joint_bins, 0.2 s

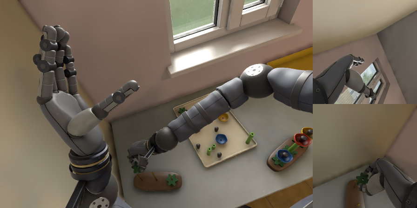R joints 69 -2 -108 74 39 -34 87, 485 219 139, -18 37 -91, 89 45 0, 18, tips 15 24 124, 15 69 126, 7 44 65, -10 42 58, -22 41 52. L joints 13 13 6 138 99 -16 29, 401 171 682, 5 -80 60, -71 -45 -55, 96, tips 15 12 123, 21 -106 124, 4 -106 125, -13 -107 122, -28 -104 102. Torso joints 827. Camera 193 171 811, 59 -20 -78, -50 -85 -17

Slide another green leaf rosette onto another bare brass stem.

114 125 142 129 115 114 125 8 128 128 128 128 128 128 128 128 128 128 128 128 128 128 128 127 126 129 128 130 126 125 255 128 128 128 128 128 128 128 128 128 128 128 128 128 128 128 129
